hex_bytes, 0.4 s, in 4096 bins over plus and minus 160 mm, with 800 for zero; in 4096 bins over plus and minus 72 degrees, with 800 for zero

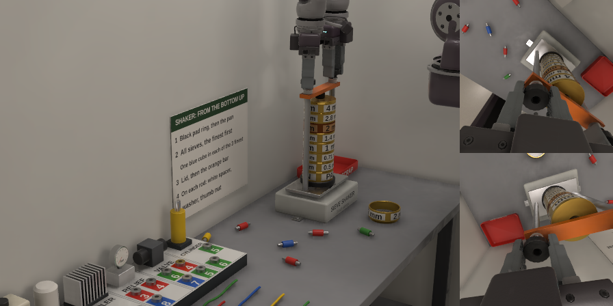R 263 423 1937, 1 100 0, -62 0 -79, 35. L 186 424 1823, -2 100 0, 10 0 99, 35. Base. Camera 776, 0 32 95, 100 1 0

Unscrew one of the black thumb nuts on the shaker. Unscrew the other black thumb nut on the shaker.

8068098008017FDA4580F7FA8038007FA7F6A4880C800800800
